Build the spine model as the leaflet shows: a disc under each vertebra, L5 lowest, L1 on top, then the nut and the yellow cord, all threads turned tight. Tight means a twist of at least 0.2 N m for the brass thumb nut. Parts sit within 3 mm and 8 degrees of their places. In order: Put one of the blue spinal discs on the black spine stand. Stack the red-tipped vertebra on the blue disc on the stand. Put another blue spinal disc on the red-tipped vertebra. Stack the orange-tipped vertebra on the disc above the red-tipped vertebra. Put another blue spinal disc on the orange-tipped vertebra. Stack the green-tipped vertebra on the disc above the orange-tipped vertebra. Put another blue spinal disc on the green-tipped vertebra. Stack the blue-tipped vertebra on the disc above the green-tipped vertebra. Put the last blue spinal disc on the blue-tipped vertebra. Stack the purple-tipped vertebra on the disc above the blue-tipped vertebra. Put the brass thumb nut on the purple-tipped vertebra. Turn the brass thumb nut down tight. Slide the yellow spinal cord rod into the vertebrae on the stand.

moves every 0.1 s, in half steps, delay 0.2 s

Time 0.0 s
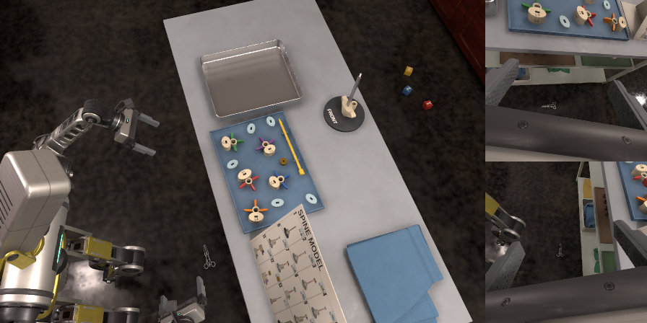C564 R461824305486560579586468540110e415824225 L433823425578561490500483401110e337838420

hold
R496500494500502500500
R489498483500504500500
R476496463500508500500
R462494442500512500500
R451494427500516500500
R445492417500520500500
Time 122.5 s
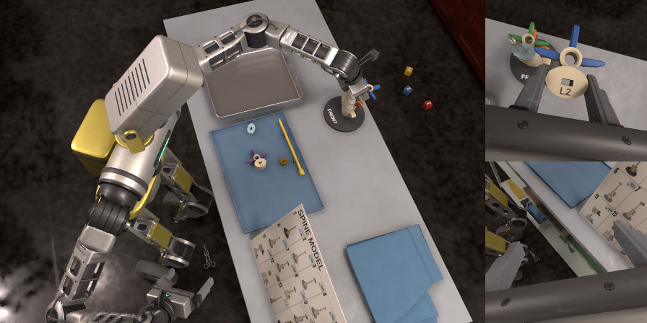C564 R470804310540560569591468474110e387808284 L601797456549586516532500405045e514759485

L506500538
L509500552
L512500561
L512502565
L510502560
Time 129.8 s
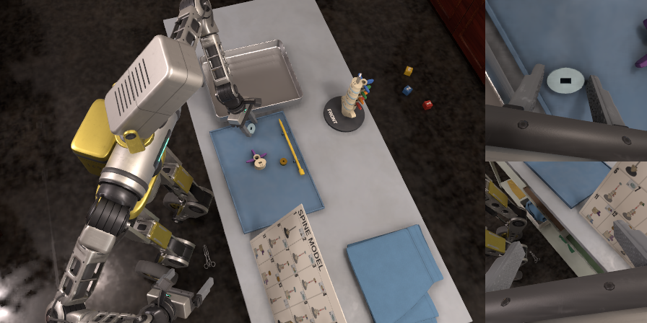C564 R470804310540560569591468474110e387808284 L514865458542589483464500407052e465773519

L500500500500500498460
L500500500500500500460
L500500500500500500490
L500500500500500500490
L500500500500500500490
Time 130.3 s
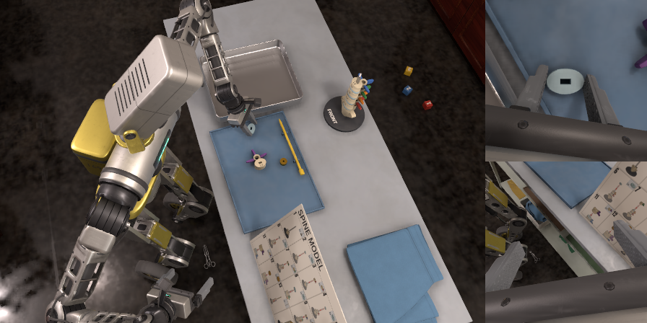C564 R470804310540560569591468474110e387808284 L514865458543589483464500407044e465773519

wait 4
L504488502e496494502
L508474503e486490503
L513458509e472486506
L523442513
L531436512500498500500
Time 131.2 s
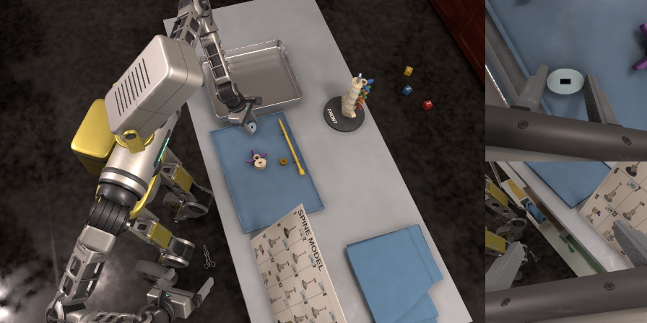C564 R470804310540560569591468474110e387808285 L515861459543589483464500407044e462771520

L541436513500496500500
L559438516500492500500
L573438517500488500500
L581442517500486500500
L583444517500484500500
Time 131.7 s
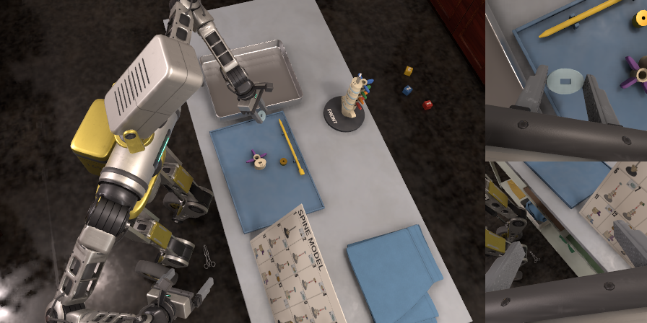C564 R470804310540560569591468474110e387808285 L529842463543589486469500405044e459769521

L585444517500484500500
L585442519502484500500
L583442519502484498500
L583444519500484498500
L583444519500484498500
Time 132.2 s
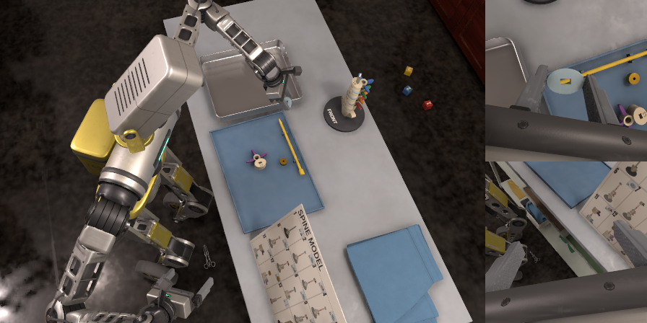C564 R470804310540560569591468474110e387808285 L552826468545589493483500401044e472770518

L583444517500484500500
L583444517502484500500
L583444519502484500500
L583442519500484498500
L581444517500484498500e558478458
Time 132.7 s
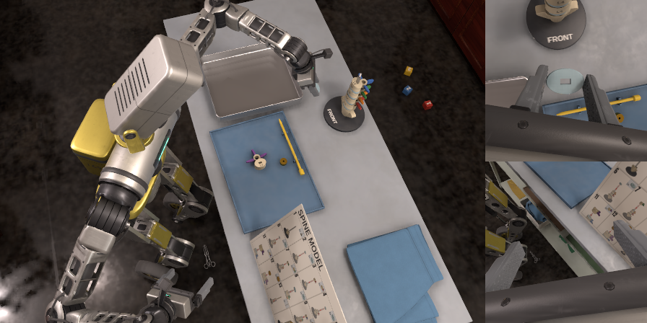C564 R470804310540560569591468474110e387808285 L573812473545589499497500400044e489768511

L575448517502486498500
L567454516502488498500
L549468511502490498500
L528480506
L512492503500498500500
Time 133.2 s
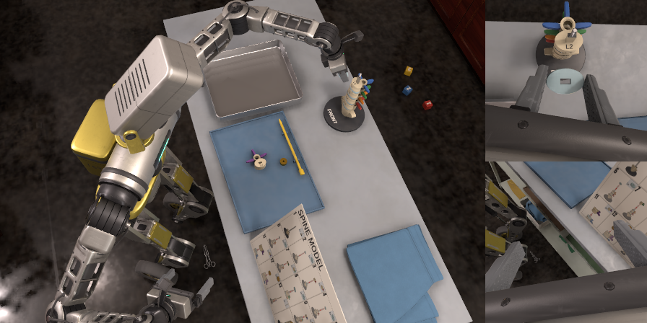C564 R470804310540560569591468474110e387808284 L594798477545589505511500401044e502763500

L504498502500498500500
hold
hold
L512500501
L524502501
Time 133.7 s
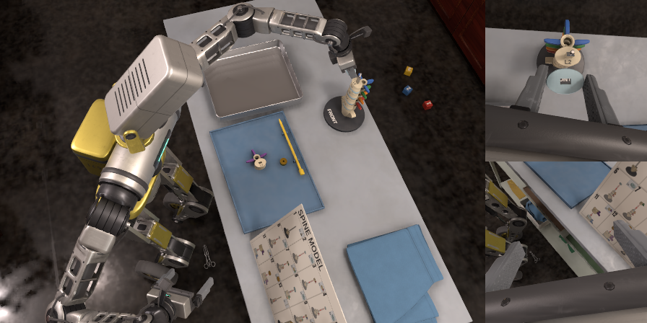C564 R470804310540560569591468474110e387808284 L595797478545589506512500401044e504763498

L540502500
L546502501
L534508500
L518512499
L506512502
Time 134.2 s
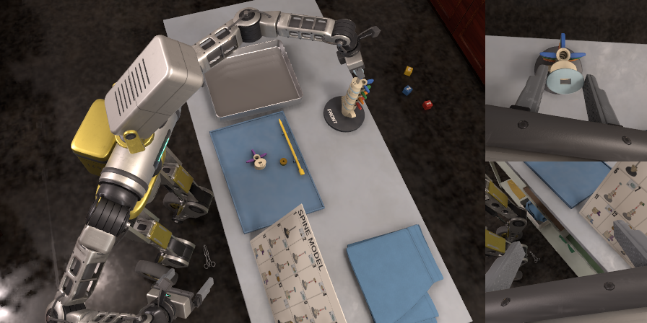C564 R470804310540560569591468474110e387808284 L604798478545589505512500401044e510762491

L502512502
L500512500
L500512500
L500516500
L500518500
